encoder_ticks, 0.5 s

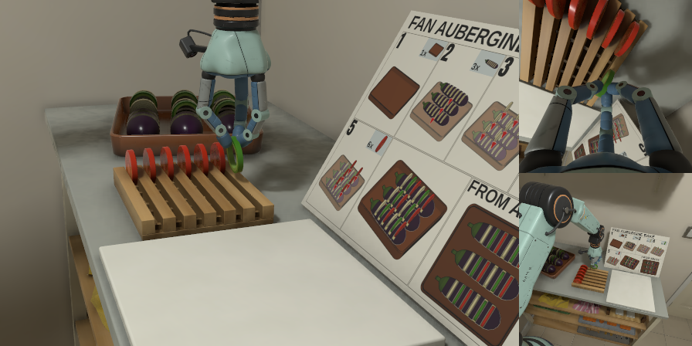R joints 14 37 87 2 49 -15, 537 -131 90, 0 0 -100, 100 0 0, 5, tips 0 -12 147, 7 7 145, -7 7 145. Torso joints 289. Base. Camera 246 -970 346, 34 88 -33, 93 -36 2
2202,2468,3042,2074,2602,1875,5,0,-12,147,7,7,145,-7,7,145,289,0,0,2048

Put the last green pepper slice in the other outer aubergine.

2117,2392,3080,2047,2656,1783,0,0,-3,142,0,0,141,-1,0,141,289,0,0,2048
